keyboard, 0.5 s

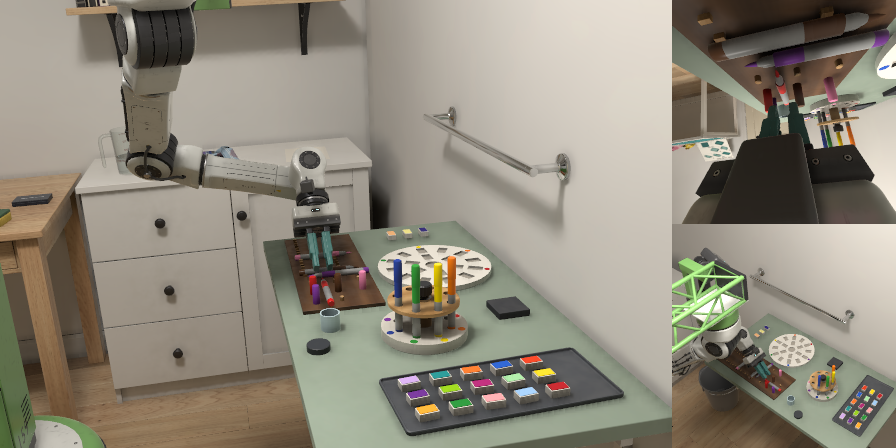R -52 512 1292, 12 71 -70, 99 -1 16, 16. Base. Camera 1334, -2 32 95, 100 5 0

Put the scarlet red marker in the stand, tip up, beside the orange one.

> d1 f30 w2
